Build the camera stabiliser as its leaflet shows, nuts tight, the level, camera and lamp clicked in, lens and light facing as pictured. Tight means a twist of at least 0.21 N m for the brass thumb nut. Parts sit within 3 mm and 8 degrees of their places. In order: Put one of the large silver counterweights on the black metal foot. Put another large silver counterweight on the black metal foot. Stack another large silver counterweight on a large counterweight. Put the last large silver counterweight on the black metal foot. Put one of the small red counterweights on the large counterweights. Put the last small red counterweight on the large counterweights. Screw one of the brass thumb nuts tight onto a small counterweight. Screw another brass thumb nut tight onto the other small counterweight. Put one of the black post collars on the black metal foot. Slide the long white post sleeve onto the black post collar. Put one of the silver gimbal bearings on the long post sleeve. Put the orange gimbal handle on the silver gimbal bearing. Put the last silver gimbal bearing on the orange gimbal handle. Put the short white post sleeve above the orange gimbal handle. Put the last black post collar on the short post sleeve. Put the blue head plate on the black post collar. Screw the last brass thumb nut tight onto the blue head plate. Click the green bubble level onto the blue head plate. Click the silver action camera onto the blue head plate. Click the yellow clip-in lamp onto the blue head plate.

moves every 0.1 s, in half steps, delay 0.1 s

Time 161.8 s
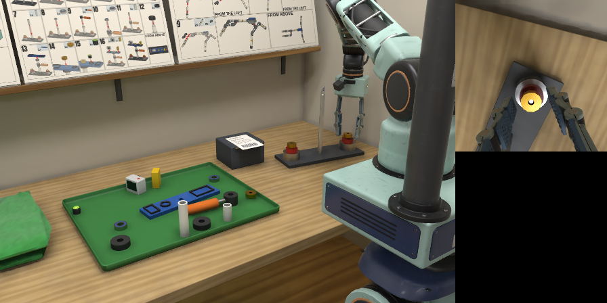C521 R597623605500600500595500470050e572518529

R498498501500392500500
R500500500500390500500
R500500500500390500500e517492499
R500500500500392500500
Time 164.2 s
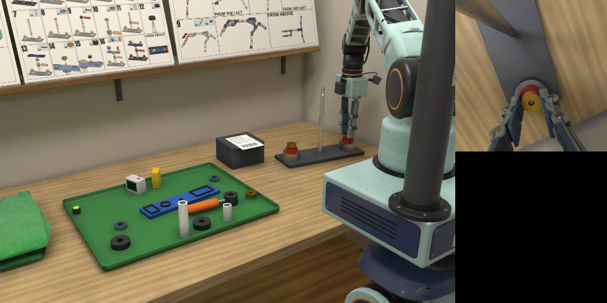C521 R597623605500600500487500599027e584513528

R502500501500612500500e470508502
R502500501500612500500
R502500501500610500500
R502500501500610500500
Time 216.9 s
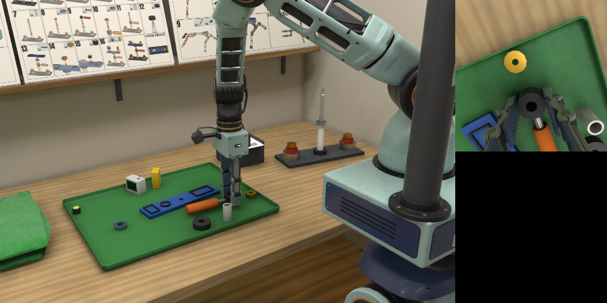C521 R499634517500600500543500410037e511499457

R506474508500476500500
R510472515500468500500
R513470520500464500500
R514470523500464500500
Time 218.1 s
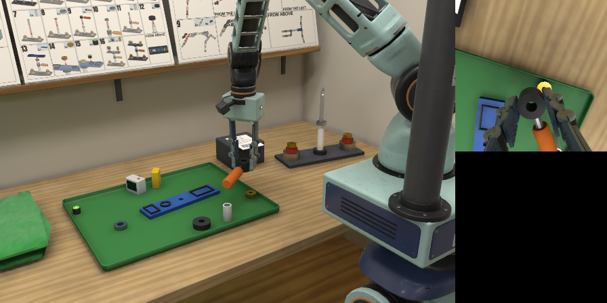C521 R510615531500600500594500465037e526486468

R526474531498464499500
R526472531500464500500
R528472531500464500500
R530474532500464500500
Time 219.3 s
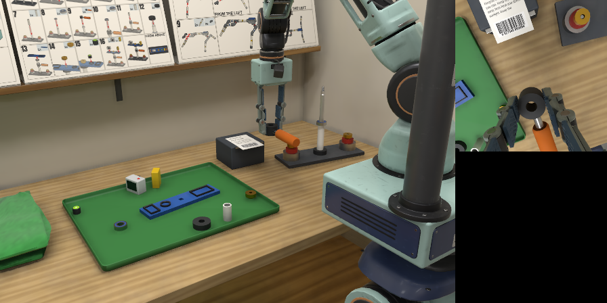C521 R530598552500600500589500546037e544478481

R534474533501464498500
R535474531500464500500
R537472532500462500500e519496514
R536472533500464500500
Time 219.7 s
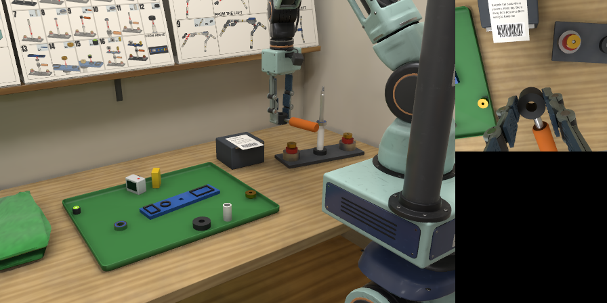C521 R537592559500600500572500569037e549477484

R534474533500464500500
R534474533500464500500
R536474533502464501500
R536474533502464499500
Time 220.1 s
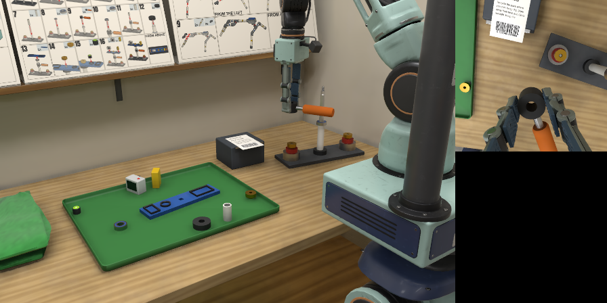C521 R545586566500600500551500586037e554477488

R537474532501464498500
R536474533500464500500
R536476533500464500500
R538474534500462500500
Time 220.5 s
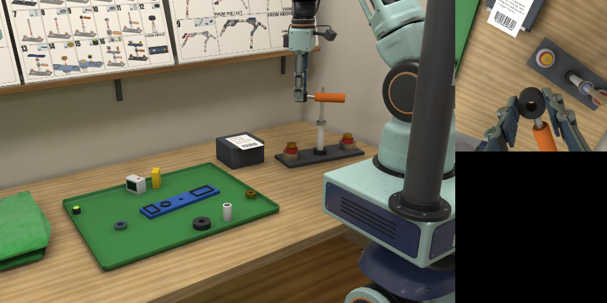C521 R553580573500600500525500597037e559477492

R536474533500462500500
R537476536500464500500
R536478535501464498500
R536480533501464498500
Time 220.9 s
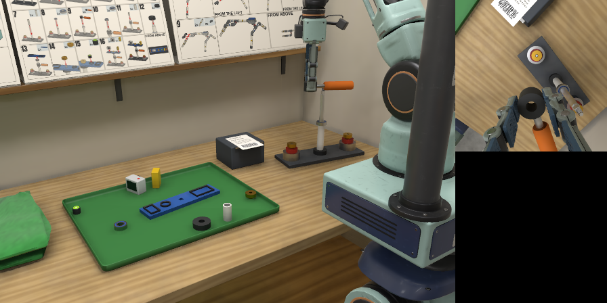C521 R561575581500600500497500600037e564479497

R534480533502464501500
R532484532502468501500
R526490526500474500500
R517500520500482500500
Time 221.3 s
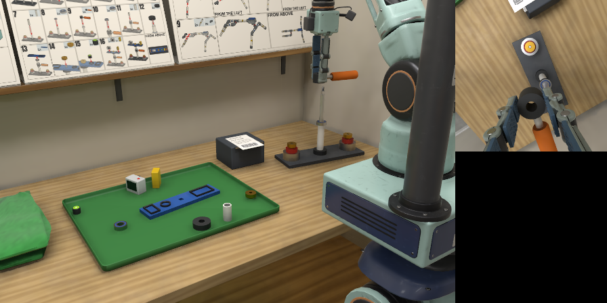C521 R569571587500600500472500596037e568482502

R511506512500488500500
hold
R502500501502498499500
R500500500
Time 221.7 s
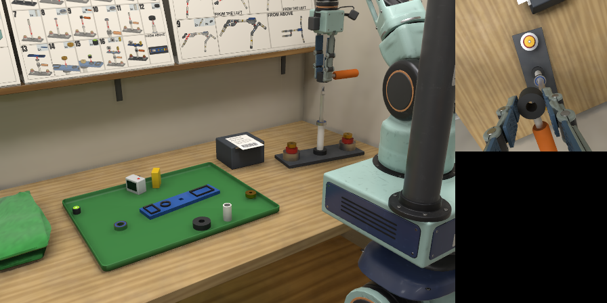C521 R571572590500600500464500593037e569483504

R500500500500500500500
hold
hold
R505506518
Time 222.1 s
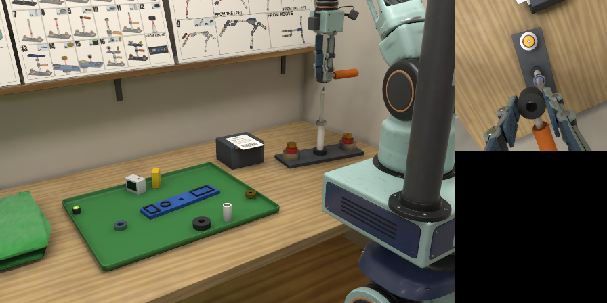C521 R571572590500600500464500593037e569483504

R509512534e495528530
R508520531e496528528
R503522518
R502522507
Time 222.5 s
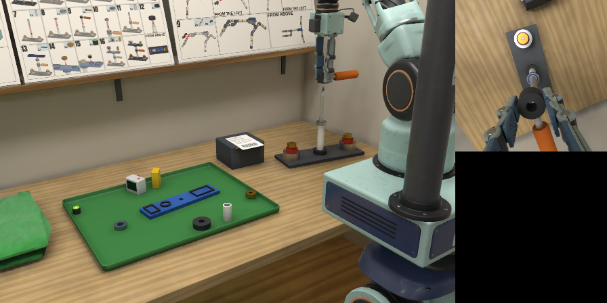C521 R572575595500600499464500593037e569488509

R501520502
R500520500
R500518500
R500516500
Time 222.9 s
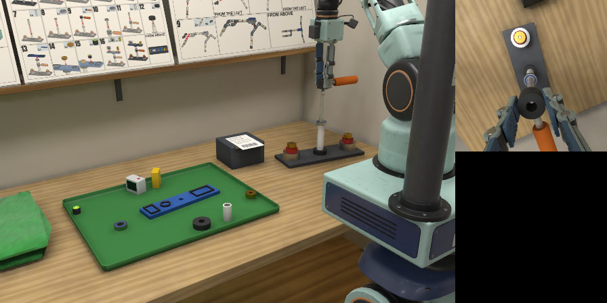C521 R572579596500600500464500593037e569489510

R500514500
hold
hold
hold
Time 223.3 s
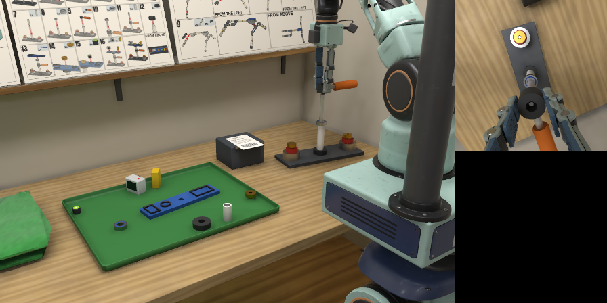C521 R572582596500600500464500593037e568489511

R500516500
R500536500
R500552500
R502558501
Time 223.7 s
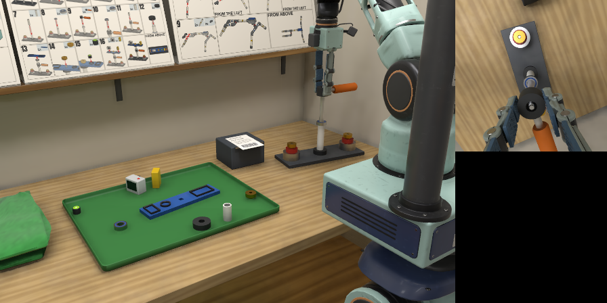C521 R572587596500600500464500593037e568491512

R502562501
R500562500
R500552500
R500540500
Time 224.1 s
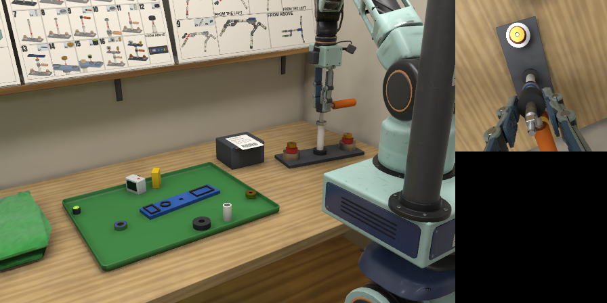C521 R572600596500600500464500593037e568496516

R501528498
R500516500
R500506500
hold
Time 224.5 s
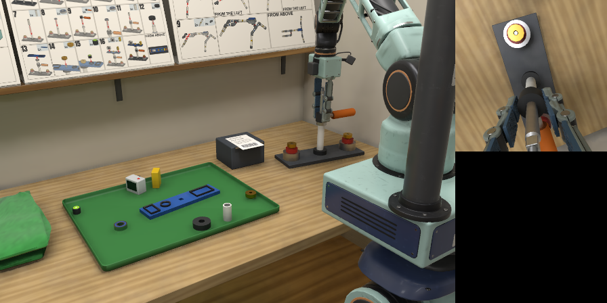C521 R572606596500600500464500593037e568497517

hold
R500502500500500500513
hold
hold
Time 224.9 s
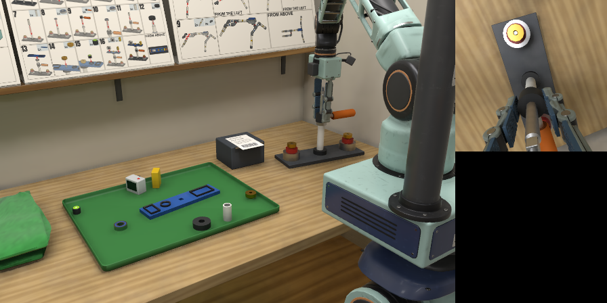C521 R573606596500600500464500593046e568497517

hold
R498486499e491496495
R498464499
R500436500
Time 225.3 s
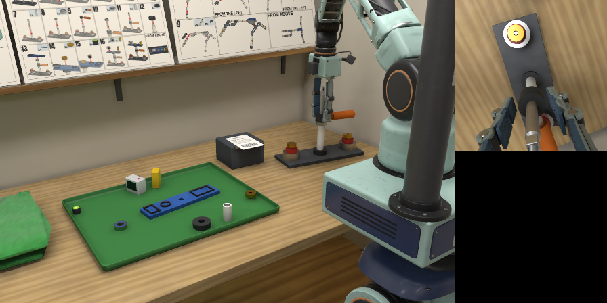C521 R572602596500600500464500593050e567496516

R502412501
R500404500
R498410499
R492426493500502500500
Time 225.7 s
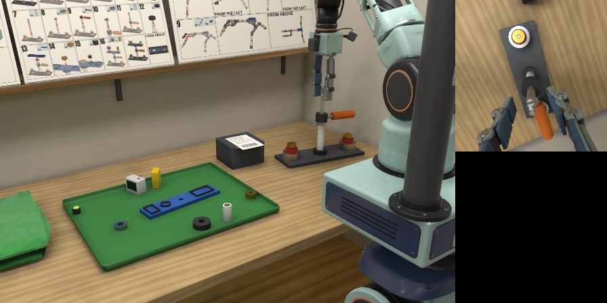C521 R572583596500600501464499593050e568489511

R478446483500504500500
R456468464498508499500
R432486447498510499500
R418500439500512500500e463470450
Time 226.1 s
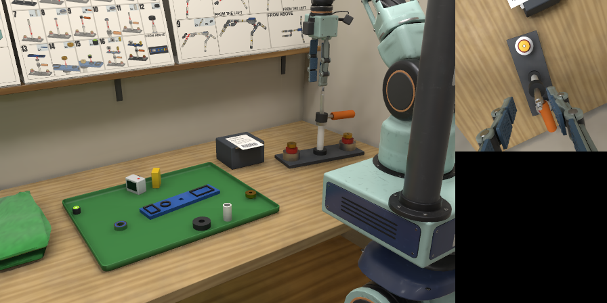C521 R563575589500600501469499595050e565483503

R413512433500514500500e461474449
R414520431498514499500
R415526434498514499500
R417530436498512499496
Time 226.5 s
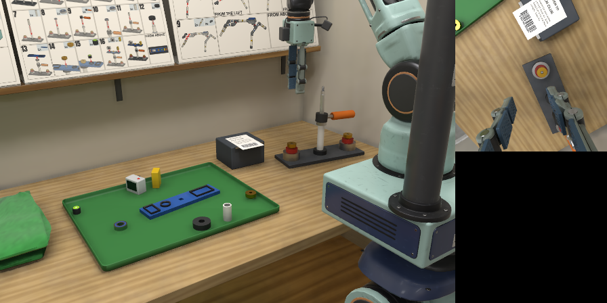C521 R544579574500600501479499598050e557478492

R417532436499512502500
R415534434499514502500
R416534432498514499500
R415534434498512499500e461502470
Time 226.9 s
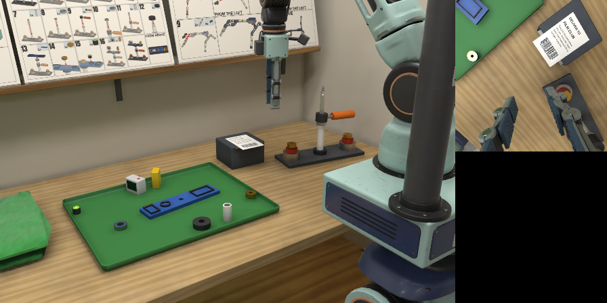C521 R526586560501600501489499599046e551477485

R417534436499512502500
R418534437499512502500
R417536434500512500500
R415536434500512500500
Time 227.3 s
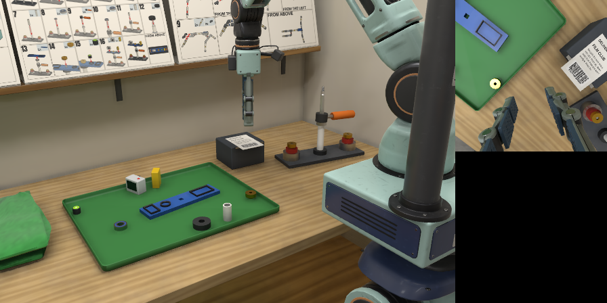C521 R508594546500600501499499600046e543478480

R415534434499512502500
R418534437499512502500
R417536436500514500500e452524471
R417534436498514499500e451526469
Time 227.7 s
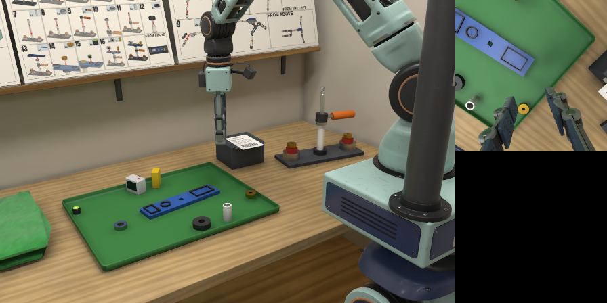C521 R489601532501600501509499600046e533482474

R417534434498512501500e452528471
R418534437499512502500
R417536434499512502500
R417536434500512500500
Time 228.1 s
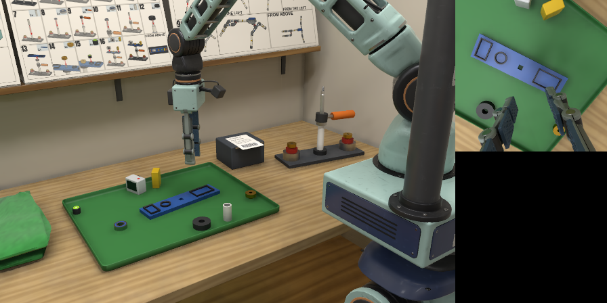C521 R471609518500600500518500598046e522489468

R417536436500514500500
R418536437499514502500
R418538437501512502500
R418540437501512502500
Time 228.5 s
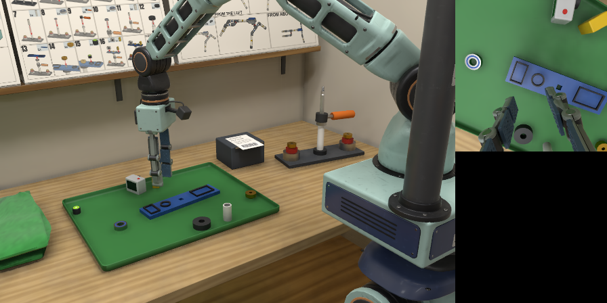C521 R452617504501600500528500596046e512499462

R419544435499514502500
R427544441499512502500e458564471
R437542452499510502500
R452538465499508502500
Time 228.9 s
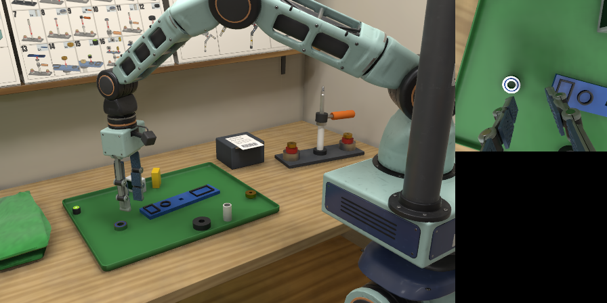C521 R436626492501600500537499593046e503513456

R473532480499506502500
R486520490499504502500
R495508496
hold
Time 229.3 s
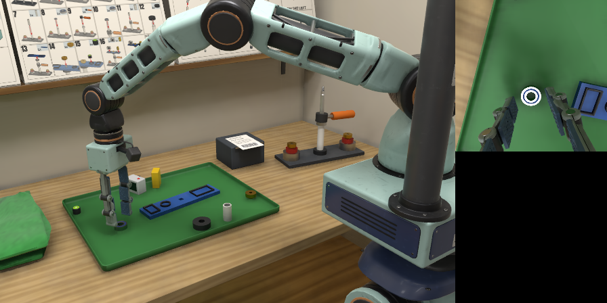C521 R432631489501600500540500592046e501519455

hold
hold
R500510500
R500522500
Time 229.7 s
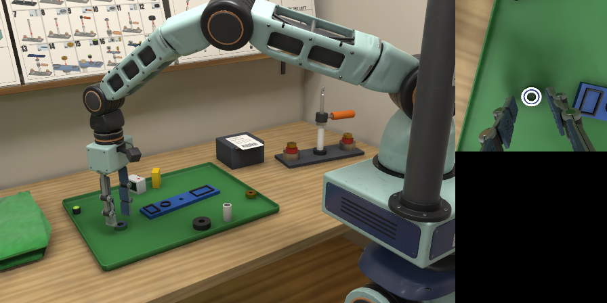C521 R432632489500600500540500592046e501519455

R500524500
R500518500
hold
R500504500
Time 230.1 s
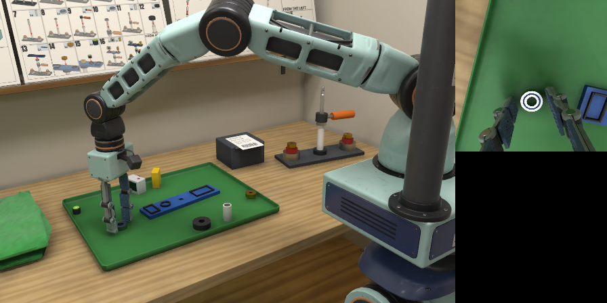C521 R432636489500600500540500592046e500521456

R500500500500500500481
hold
hold
hold
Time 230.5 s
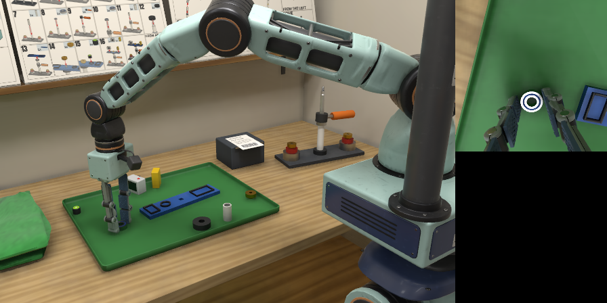C521 R432636489500600500540500592029e500521456

hold
hold
R503482503500500500490
R508462507500500500490
R527448522500502500490
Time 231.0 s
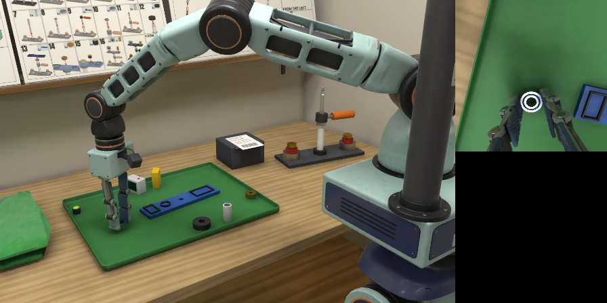C521 R433632489500600500540500592029e501518456

R549444539500502500500
R565446554500502500500
R576448562
R580454563501502498500e538442519
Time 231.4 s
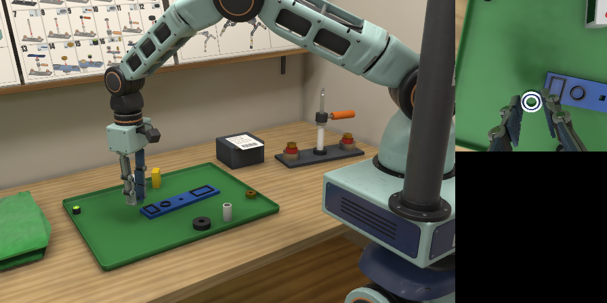C521 R446621500499600500541500591029e509504459

R583458566e538448519
R583460566501502498500e539454524
R582462568e542458527
R582464568499502498500e540464528
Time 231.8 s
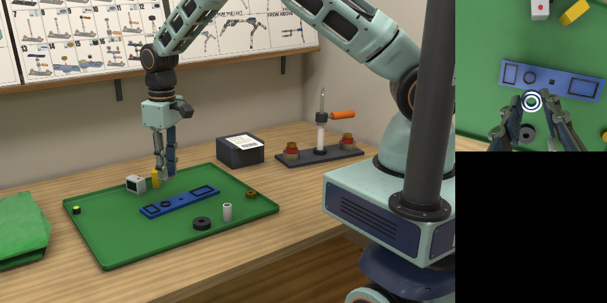C521 R464612514499600500542500591029e518492464

R584466568
R583466566501502498500
R585466566
R583466566500502500500
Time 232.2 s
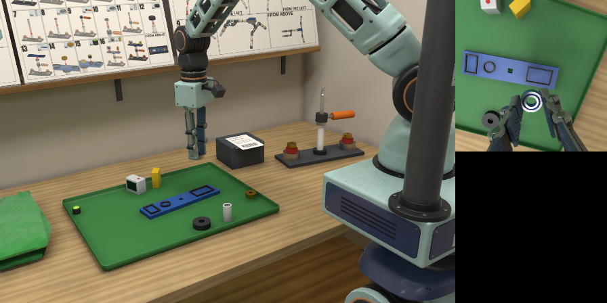C521 R483604528500600500543500590029e528485471

R584466568
R582466568501502498500
R582466568501502498500e531486522
R583466566
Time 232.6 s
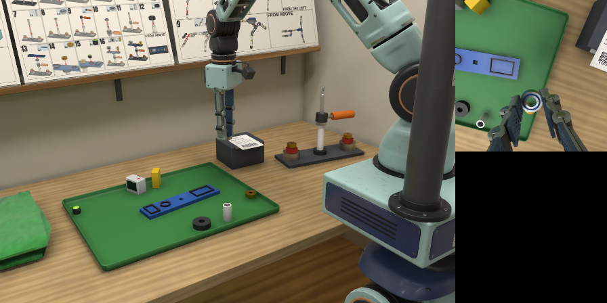C521 R501597543500600500544500590029e536481477

R583466566500502500500
R580466567
R582466568
R585466566501502498500
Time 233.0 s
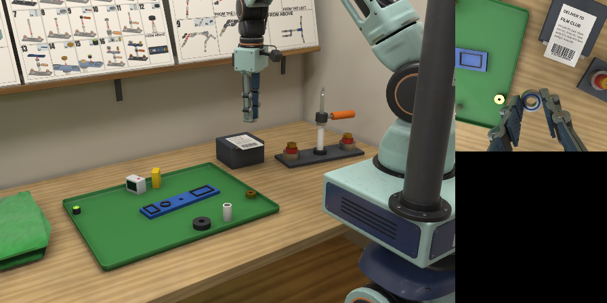C521 R519589557500600500545500589029e544479483

R584466568
R582468568500502500500e522508533
R582468568500502500500
R583468566
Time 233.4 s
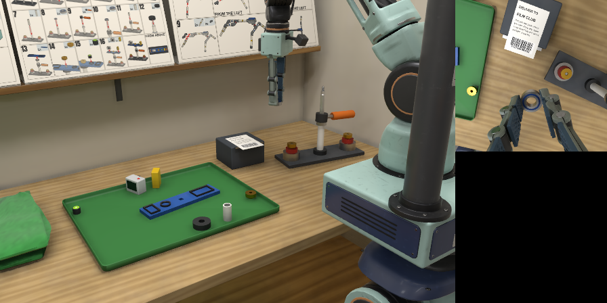C521 R538582572500600499547501588029e550480491

R583468566
R583468566502502499500
R583470566
R574476559500502500500
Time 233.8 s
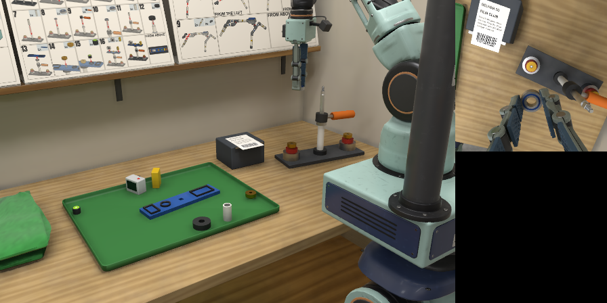C521 R556575586500600500548500588029e557484500

R564480552
R547490539
R529498523
R512500510
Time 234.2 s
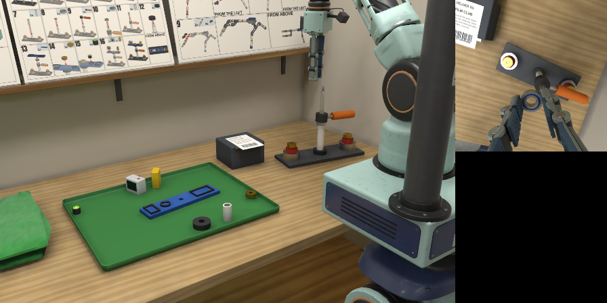C521 R567572594500600499548501588029e562489508

R503500503
hold
hold
R515506504
R529512506
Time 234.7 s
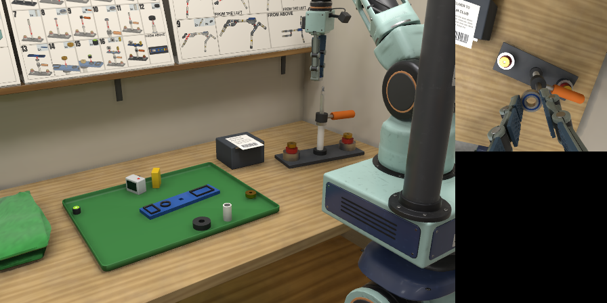C521 R568572595500600500548500588029e563489509

R527518506e504508509
R514520502
R504522501
R502522501
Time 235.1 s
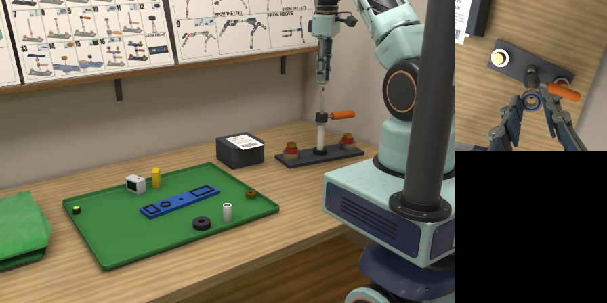C521 R572576596500600500548500588029e563491510

R502520501
R500516500
R500516500
R500514500
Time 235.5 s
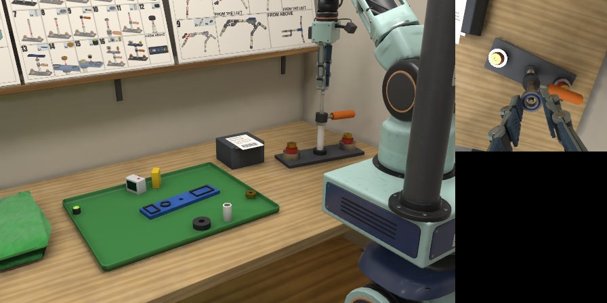C521 R572581596500600500548500588029e563491511

R500508500
hold
hold
R500516500
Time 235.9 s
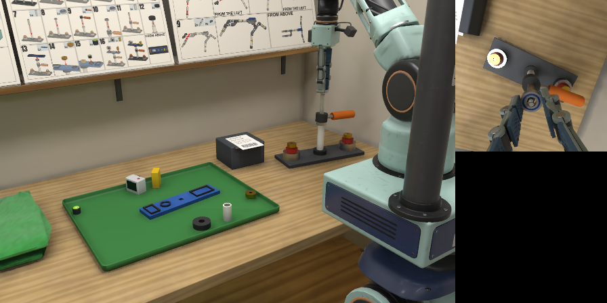C521 R572582596500600500548500588029e563492511

R500536500
R500554500
R500560500
R500552500
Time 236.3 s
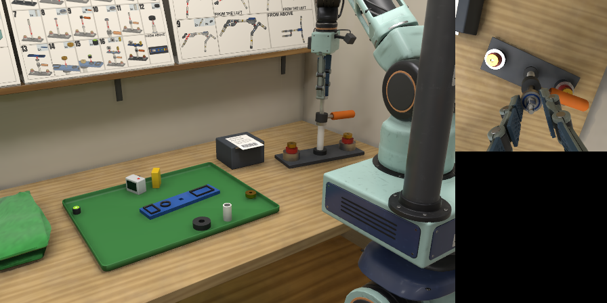C521 R572591596500600499548501588029e563495513

R501540498
R501528498
R500518500
R500508500
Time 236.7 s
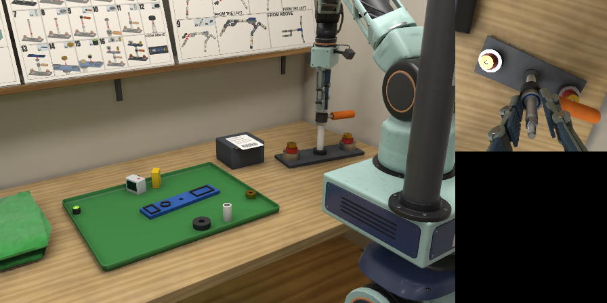C521 R572599596500600500548500588029e562497515

hold
hold
R500500500500500500540
R500500500500500500540
